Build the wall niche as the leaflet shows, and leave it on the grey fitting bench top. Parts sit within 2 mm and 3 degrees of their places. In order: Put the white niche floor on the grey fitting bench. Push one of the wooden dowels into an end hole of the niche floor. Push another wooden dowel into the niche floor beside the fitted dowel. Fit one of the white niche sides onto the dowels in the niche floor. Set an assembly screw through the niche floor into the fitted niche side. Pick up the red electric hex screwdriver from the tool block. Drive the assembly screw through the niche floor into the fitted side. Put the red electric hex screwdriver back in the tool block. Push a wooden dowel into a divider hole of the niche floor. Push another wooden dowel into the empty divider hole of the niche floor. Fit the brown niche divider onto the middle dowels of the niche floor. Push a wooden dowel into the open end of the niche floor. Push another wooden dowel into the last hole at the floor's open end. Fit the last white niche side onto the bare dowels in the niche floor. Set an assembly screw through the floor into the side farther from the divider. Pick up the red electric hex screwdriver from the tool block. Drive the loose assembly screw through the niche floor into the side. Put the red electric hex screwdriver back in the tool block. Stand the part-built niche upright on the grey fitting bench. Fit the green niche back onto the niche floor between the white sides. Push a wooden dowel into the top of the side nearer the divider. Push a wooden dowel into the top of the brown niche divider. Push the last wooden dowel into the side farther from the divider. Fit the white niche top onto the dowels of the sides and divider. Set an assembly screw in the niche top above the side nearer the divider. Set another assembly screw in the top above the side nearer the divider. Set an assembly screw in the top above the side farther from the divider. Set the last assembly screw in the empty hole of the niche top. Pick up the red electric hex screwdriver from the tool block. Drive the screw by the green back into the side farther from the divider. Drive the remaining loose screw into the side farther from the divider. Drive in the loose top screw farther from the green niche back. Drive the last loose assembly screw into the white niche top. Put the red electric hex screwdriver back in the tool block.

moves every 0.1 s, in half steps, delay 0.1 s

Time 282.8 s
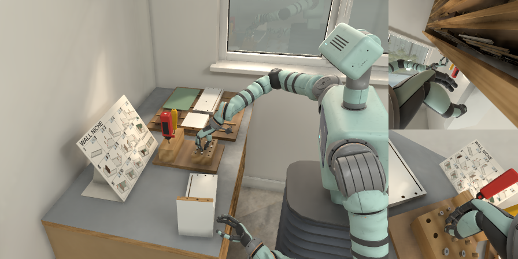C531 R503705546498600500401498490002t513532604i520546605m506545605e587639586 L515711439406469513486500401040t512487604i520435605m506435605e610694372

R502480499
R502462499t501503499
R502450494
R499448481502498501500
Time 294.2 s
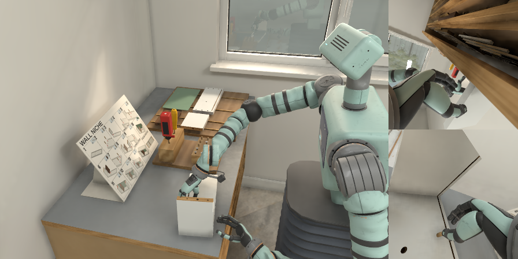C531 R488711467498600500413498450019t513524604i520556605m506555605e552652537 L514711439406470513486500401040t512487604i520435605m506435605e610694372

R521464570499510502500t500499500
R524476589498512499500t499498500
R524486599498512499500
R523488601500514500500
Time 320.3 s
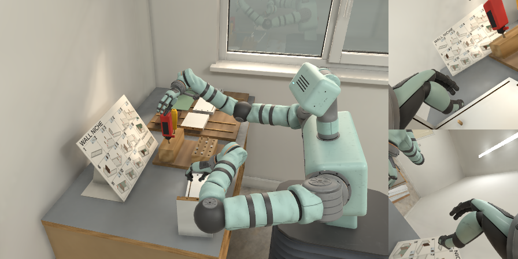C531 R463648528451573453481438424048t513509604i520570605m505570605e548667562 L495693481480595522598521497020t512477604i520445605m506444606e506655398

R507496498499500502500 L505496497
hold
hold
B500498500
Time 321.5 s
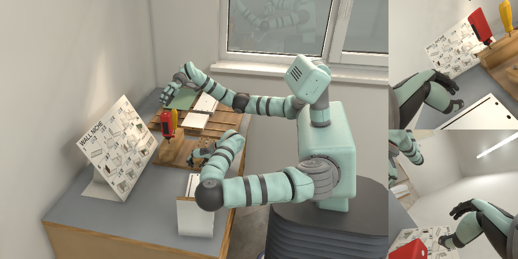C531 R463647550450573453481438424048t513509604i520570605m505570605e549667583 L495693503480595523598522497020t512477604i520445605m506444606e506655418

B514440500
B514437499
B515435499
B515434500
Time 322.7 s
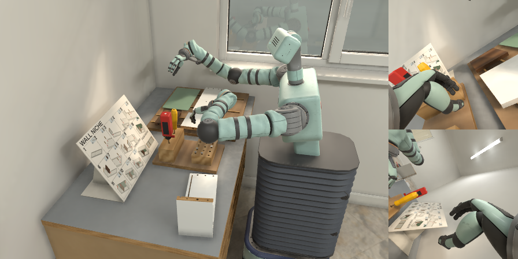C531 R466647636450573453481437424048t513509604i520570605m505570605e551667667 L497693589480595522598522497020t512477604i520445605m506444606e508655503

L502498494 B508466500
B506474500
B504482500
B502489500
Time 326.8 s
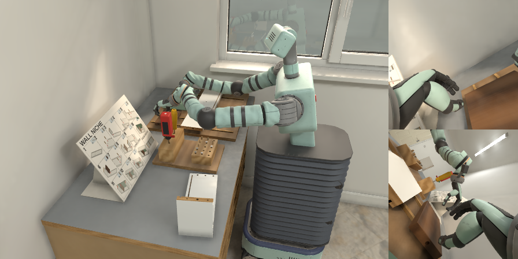C531 R464700652452574453480439423048t513509604i520570605m505570605e558692679 L449699618479595523597522498020t512477604i520445605m506444606e509660536

R501506498 L500512500
R498514499500502500500 L498526501
R498514499 L496536501
R500510500 L496538499
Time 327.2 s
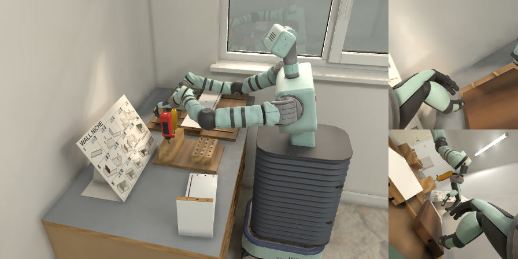C531 R463702652452574453480439424048t513509604i520570605m505570605e558692678 L449702618479595523598522498020t512477604i520445605m506444606e509662537

L499530498
R501500496 L502520499
R496506482 L504512499
R487514470 L502512499t501501501
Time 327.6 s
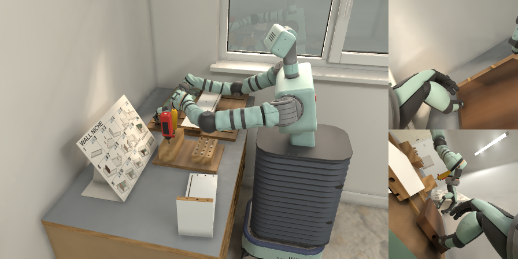C531 R463704652452574453480439424048t513509604i520570605m505570605e557692677 L448710618479595523597522498019t512476604i520445605m506444606e510666538

R486516467
R489514472 Lt502503501
R493506486500502500500 L501502502t503503501
Lt503504501
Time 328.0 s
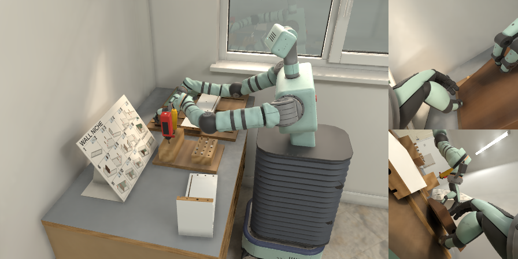C531 R460708646452574453480439424048t513509604i520570605m505570605e555691673 L448711618479595523598522498018t511475604i520445605m506444606e510667538

hold
Lt504504501
hold
Lt505505501
hold
Lt505505502
R501496502
Lt505505502
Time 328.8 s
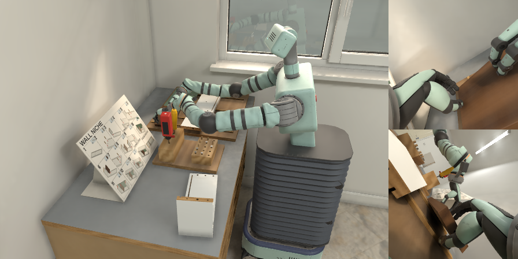C531 R459708645452574453479439424048t513509604i520570605m505570605e555692673 L448711618479595523598522498019t511476604i520445605m506444606e510667538

Lt506506501
hold
Rt500506500i500495500m500495500
Lt505506501
Ri500495500m500495500 Lt504506501
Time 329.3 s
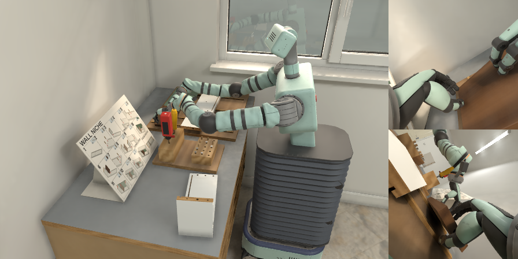C531 R459708646452574453479439424044t513511604i520568605m505568605e554691673 L448711618479595523598522498019t514476605i520445605m506444606e510667538

Rt500504500i500495500m500495500
Rt500504500i500495500m500495500
Ri500495500m500495500 Lt502506501
Rt500504500i500495500m500495500 Lt501506501
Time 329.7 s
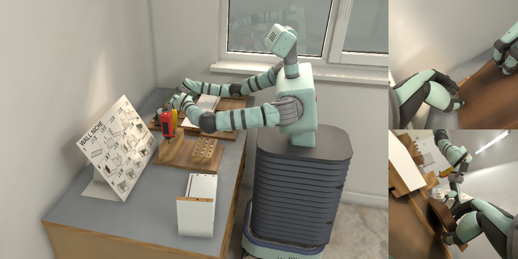C531 R459708646452574453479439424032t513516604i520562605m505561605e554691673 L448710618479595523598522498019t515476605i520445605m506444606e510667538

Ri500499500m500495500
Rt500504500m500495500 Lt499506501
Rt500498500m500495500
R502498499t500502500i499497500m500499500 Lt498507501
Rt500506499i499495499m500497499
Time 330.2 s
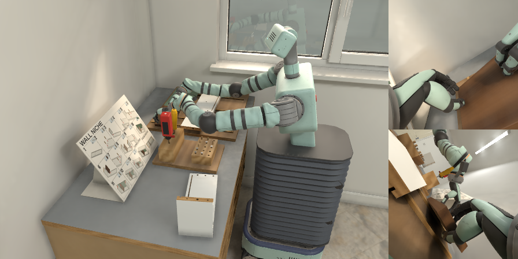C531 R459708646451574453479438424028t513518604i520561606m505557606e554691673 L448710618479595523598522498019t515476605i520445605m506444606e510667538

Rt501511498i499493499m500496498 Lt498507501
Rm500495498 Lt497507501
Rt500510498i500493499m500493498
hold
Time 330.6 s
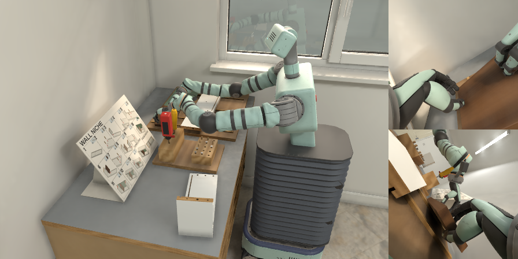C531 R459708646451574453479438424024t513521604i520559606m505557605e554691673 L448710618479595523598522498019t514476605i520445605m506444606e510667539

Lt497507501
hold
Lt496507501
R501494496 L501494496
R499482489500500500500 L499476489e496482493
R497462479 L506452479
R495444464 L520430470t501497499
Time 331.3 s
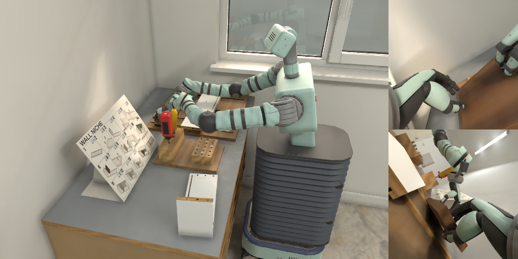C531 R459707645451573453479438425023t513521604i520557606m506556605e554692672 L448709617479595523598522498025t511482605i520445605m506444606e509665538

R492436452509500498500t501508499i499494499m499495498 L541428463t502495499
R491438448518500494500t500506499 L565436459t502495499
R491448448525500492500t500507499 L577444458e502470445
R490460452529500493500m500497499 L580448457e504466447
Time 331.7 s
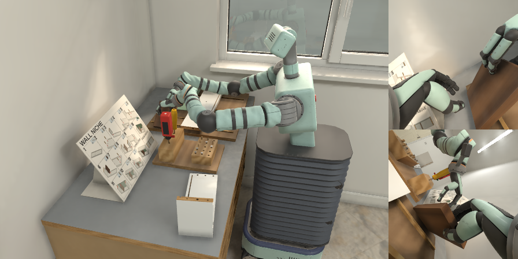C531 R457695636453577458478443421016t513524604i520553605m505552604e551687671 L456695610478595523597523498021t512479605i520445605m506444606e508658526

R491468456529500493500t501509498i500496499m500495499 L580446457
R494474459529500493500 L580446457499502498500
R500474461529500491500i499495499 L573444451497504497500
R504472460529500491500t500509498m500495498 L563442442495508497500
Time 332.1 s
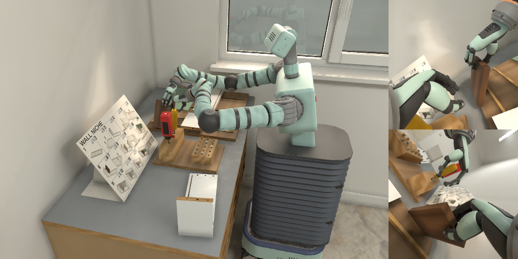C531 R454689626458587476475464410014t513525604i520553605m505551605e546678668 L473683601479595523597523497020t512478604i520445605m506444606e510651515

R509470459529500493500m500495498 L545442429493514494500
R516468457527500493500 L526446418489518493500
R532464450527498493500 L510448414486522492500
R550460445525494492500 L503448412486526492500
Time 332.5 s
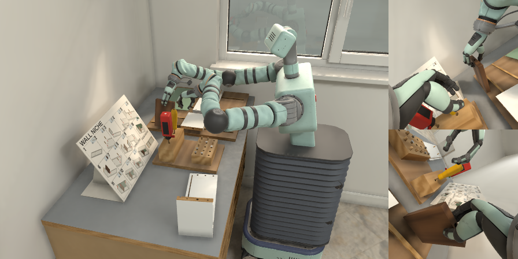C531 R456683618464593497474486405014t513525604i519552605m505551605e541668663 L483672585483596520597520487020t512478604i520445605m506444606e516642498

R566460445516492494500 L501448411486526492500
R582462449507490496500 L501450411486526492500
R591464454501488496500 L502450414485526494500
R592466456499488496500 L502450416485526494500
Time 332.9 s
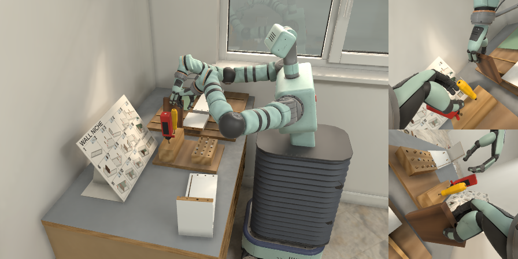C531 R469675606467594508478501402014t513525604i519552605m505551605e540665663 L483661565492599512593511466020t512477604i520445605m506444606e529636481

R585468458497488495500 L500452419487524495500
R578470463497488495500 L499456425489520495500
R564476469499490496500 L499466440489516495500
R545482479499494498500 L502476461491512496500
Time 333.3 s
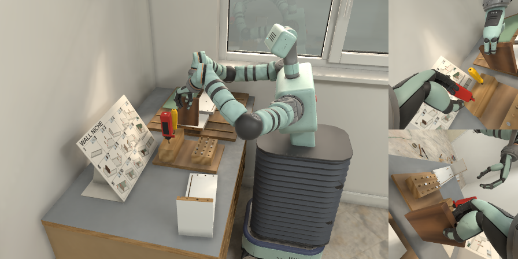C531 R488669596468595505487501401014t513525604i519552605m505551605e541664666 L483651546498600504586504449020t512477604i520445605m506444606e541631472

R528488489 L501484480494508498500
R513494497499498498500 L502492494
hold
hold
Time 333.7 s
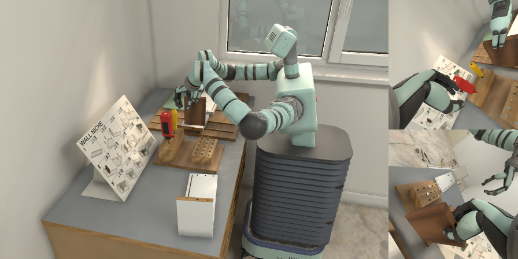C531 R494667593470595504490501401014t513525604i519552605m505551605e541663667 L483648540500600500582500443020t512477604i520445605m506444606e543630471

hold
hold
hold
L503496503
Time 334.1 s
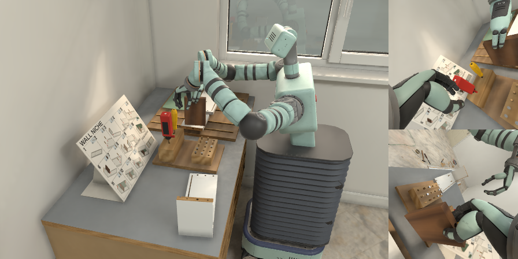C531 R494667593470595504490501401014t513525604i519552605m505551605e541663666 L483648540500600500582500443020t512477604i520445605m506444606e543630471

hold
L503496503
hold
hold
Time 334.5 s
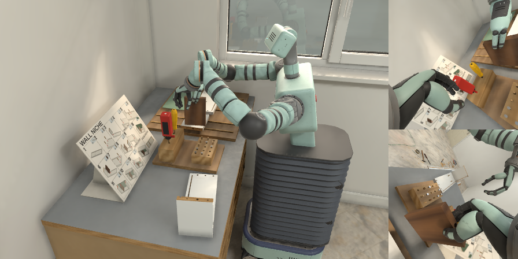C531 R494667593470595504490501401014t513525604i519552605m505551605e541663666 L483648540500600500583500444020t512477604i520445605m506444606e543630471

R504494501
R506482502499500502500e506470510 L506484502e497492503
R506464500e512434516 L508464502e499478504
R508448500e518418511 L508448500499500502500e498466506
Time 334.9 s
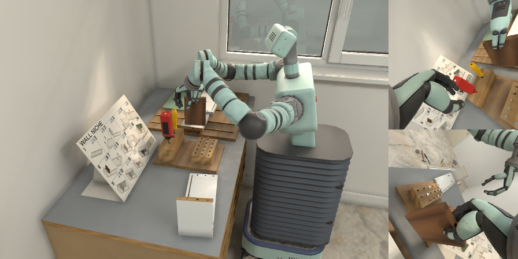C531 R494666593470595504490501401014t513525604i519552605m505551605e541660668 L483647540500600500583500444020t512477604i520445605m506444606e543630471

R508442502e519420505 L506444500e496464507
R504446501e516428500 L504448501e496464509
R499458502t499509497e515444498 L499460502e496468507
R497466503e514454495 L497468503e497470505
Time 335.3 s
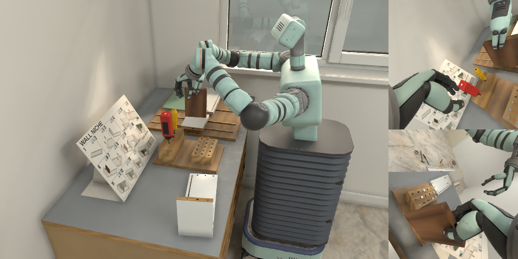C531 R495654593469595504490500401014t513525604i519552605m505551605e545642670 L484635540499600500583501444020t512477604i520445605m506444606e543621472

R499472502e514458495 L497472503e499468504
R501486502e511470497 L501484504501500498500e499478504
Re505488497 L501496502
hold
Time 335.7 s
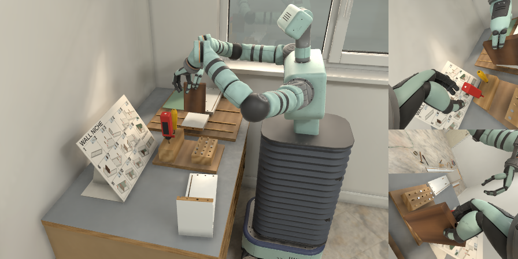C531 R494649593469595503490500401014t512525604i519552605m505551605e549632669 L483630540500600500583500444020t512477604i520445605m506444606e543614473

hold
hold
hold
B499502500
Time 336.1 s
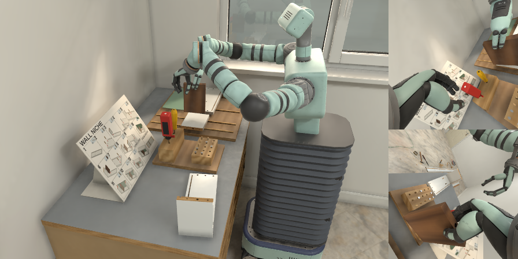C531 R494650593470595503490500401014t512525604i519552605m505551605e549632669 L482631541500600500583500443020t512477604i520445605m506444606e543614473

B498508500
B495516500
R502496494 B493524500
B491532500
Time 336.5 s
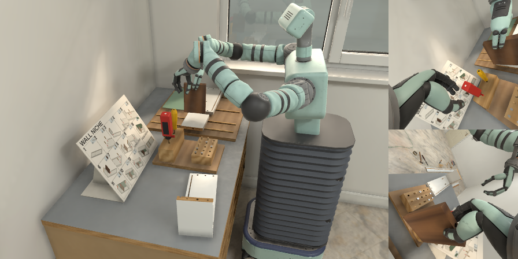C531 R494649591469595503490500401014t512525604i519552605m505551605e549632666 L483630538500600500583500444020t512477604i520445605m506444606e544614469

B489539500
B487545500
B485550500
L504496499 B483555500
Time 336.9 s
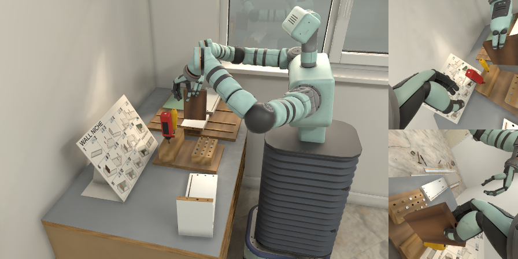C531 R495649572469595503490500401014t512525604i519552605m505551605e549632648 L483630520500600500583500444020t512477604i520445605m506444606e544614451

B482559500
B482563500
B481565500
B481566500
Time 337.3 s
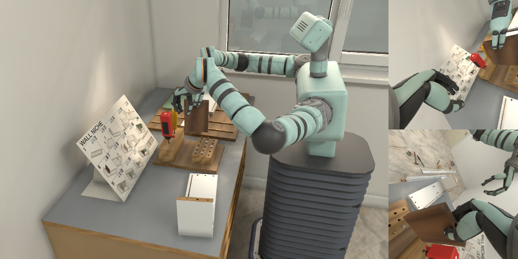C531 R496649545469595503490500401014t512525604i519552605m505551605e551632621 L485630492500600500582500443020t512477604i520445605m506444606e545614424

B481566500
B481565500
B481563500
B482560500
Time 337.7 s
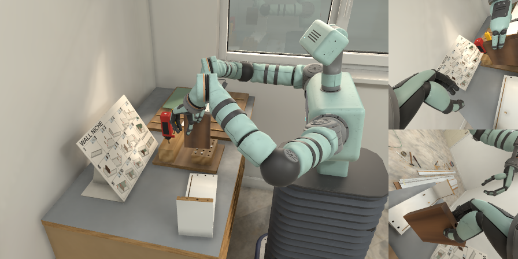C531 R497650514469595504490500401014t512525604i519552605m505551605e552632590 L486631461500600500582500443020t512477604i520445605m506444606e546614393

B483557500
B485553500
B487547500
B488540500
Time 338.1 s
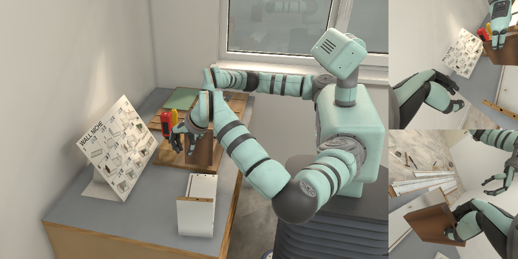C531 R498649487469595504490500401014t512525604i519552605m505551605e553632564 L487630434500600500582500443020t512477604i520445605m506444606e547614367

B490533500
B492527500
Rt501509498m500495499 B494519500
B497511500
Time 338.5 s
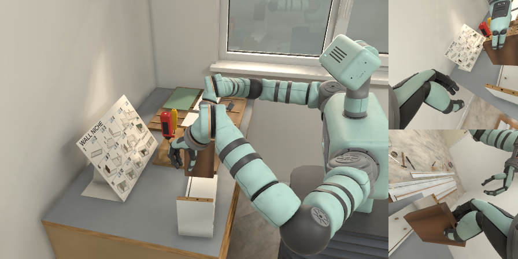C531 R499649471469595504490500401014t512525604i519552605m505551605e553633548 L487630418500600500582500443020t512477604i520445605m506444606e547614351

hold
hold
hold
hold
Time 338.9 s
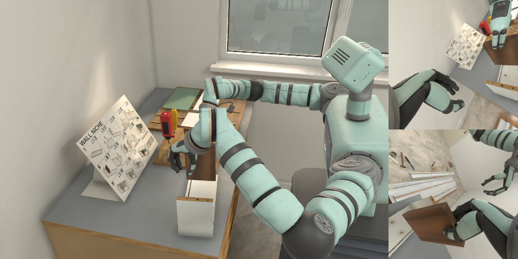C531 R498650468469595503490500401014t513525604i519552605m505551606e553633545 L487630416500600500582500443020t512477604i520445605m506444606e547614348

hold
hold
hold
hold
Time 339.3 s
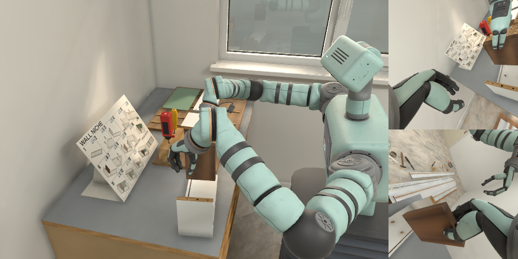C531 R499649468469595504490500401014t513525604i519552605m505551606e553632544 L487630415500600500583500444020t512477604i520445605m506444606e548614348

hold
hold
R504518501 L504518501
R504542501 L504542499
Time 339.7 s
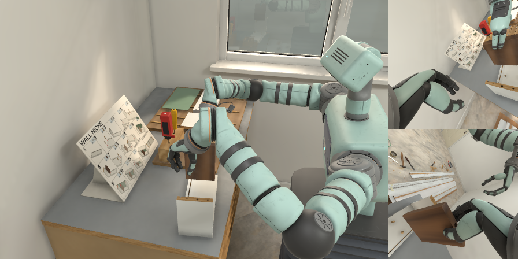C531 R498650468469595503490500401014t513525604i519552605m505551606e553632544 L487630416500600500582500443020t512477604i520445605m506444606e548614348

R504564501 L504564501
R505582503 L503578503
R505584503 L503578503
R505574503 L504572501
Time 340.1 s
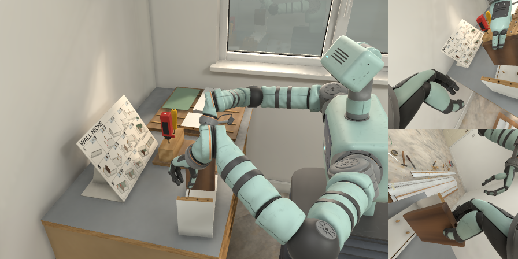C531 R499664468469595503490500401014t513525604i519552605m505551606e555642546 L487644416500600500582500443020t512477604i520445605m506444606e550618345

R503554503 L504554501
R504536501 L504534501
R504516501 L504514501
hold
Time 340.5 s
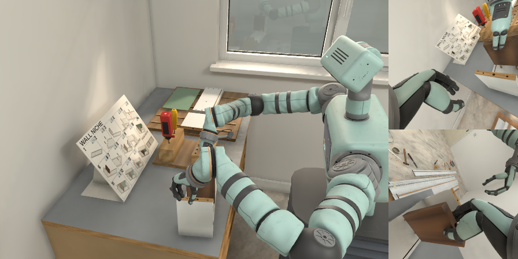C531 R499678469469595503490500401014t513525604i519552605m505551606e557651546 L488657416500600500582500443020t512477604i520445605m506444606e551622343

R504494501
hold
hold
hold
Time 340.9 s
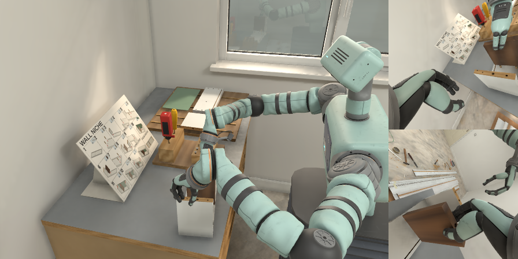C531 R499678469469595503490500401014t513525604i519552605m505551606e557651546 L488658416500600500582500443020t512477604i520445605m506444606e551622343

hold
hold
hold
R504498501498498501500
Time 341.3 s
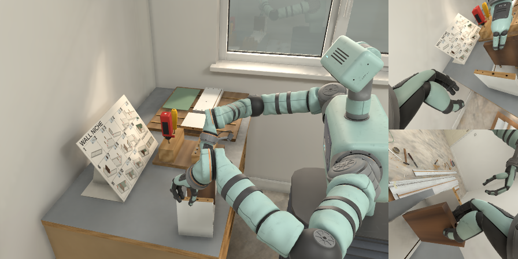C531 R499678469469595503490500401014t513525604i519552605m505551606e557651546 L488658416500600500582500443020t512477604i520445605m506444606e551622343

R504500501
R504500501499498502500
R504500501499498502500
R504500501499498502500
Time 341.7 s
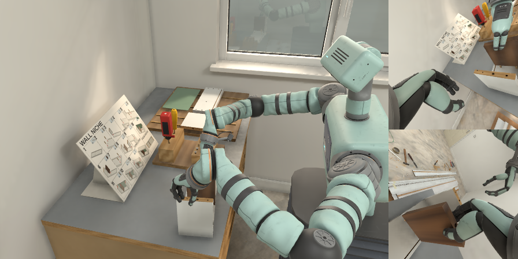C531 R499679468468595502491499400014t513525604i519552605m505551606e557652546 L488658416500600500582500443020t512477604i520445605m506444606e551622343

R504500501499498502500
hold
hold
hold
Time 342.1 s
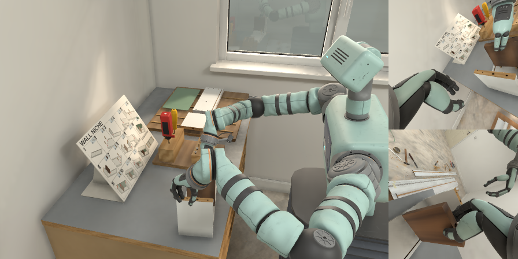C531 R499680468467595501492499400014t513525604i519552605m505551606e558653547 L488658416500600500582500443020t512477604i520445605m506444606e551622343

Ri500496498m499494497
hold
hold
hold
hold
